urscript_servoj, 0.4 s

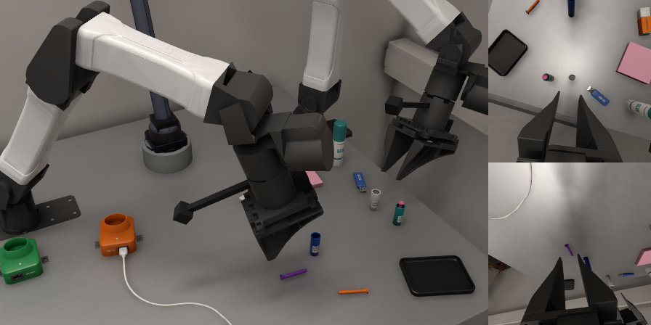R joints 44 34 72 58 80 -31, 378 22 919, 7 32 -95, -97 22 0, 28. L joints -29 2 122 60 64 64, 313 314 922, 14 -42 -90, -99 -9 -12, 34. Camera 882 -270 1495, -72 37 -58, 45 89 -1
servoj([0.7751, 0.5937, 1.2508, 1.0138, 1.3941, -0.5450]) # right
rq_move(161) # right
servoj([-0.5024, 0.0360, 2.1357, 1.0511, 1.1222, 1.1092]) # left
rq_move(140) # left

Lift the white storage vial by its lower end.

servoj([0.8142, 0.7447, 1.0719, 1.0718, 1.3899, -0.6816]) # right
servoj([-0.5194, 0.0380, 2.1691, 1.0475, 1.1023, 1.1922]) # left
